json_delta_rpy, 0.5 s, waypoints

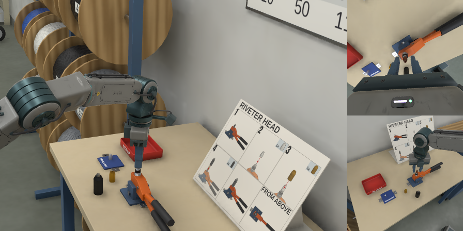R 699 -84 972, -1 0 -100, -70 -72 0, 30. Camera -161 -1103 1703, 64 66 -40, 73 -68 6

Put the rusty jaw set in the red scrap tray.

{"arm": {"position": {"x": 0.3, "y": 0.3, "z": -5.7}, "rotation": {"roll": -0.1, "pitch": -0.1, "yaw": 0.0}, "grip": 0.00}}
